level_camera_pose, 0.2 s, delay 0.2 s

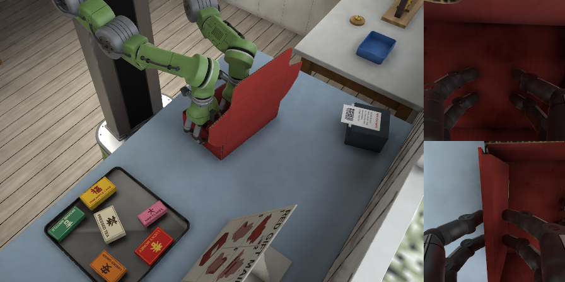R -18 926 725, 1 100 1, 72 -1 69, 17, tips 18 -16 144, 18 17 144, -18 17 145, -18 -16 144. L 85 958 830, 0 100 -1, 72 0 69, 39, tips 18 28 147, 18 -27 147, -18 -28 147, -18 28 147. Base. Camera 976, 1 80 60, 100 -1 0
R495731431501600501572499569017t500500500i500500500m500500500r500500500 L521740458500600499572500569039t500500500i500500500m500500500r500500500 B500500500

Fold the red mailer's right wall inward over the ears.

R496732431500600501572499569023t500497499i500504499m500504499r500498499 L521742458500600500572500569042t501500500i500497501r500502501
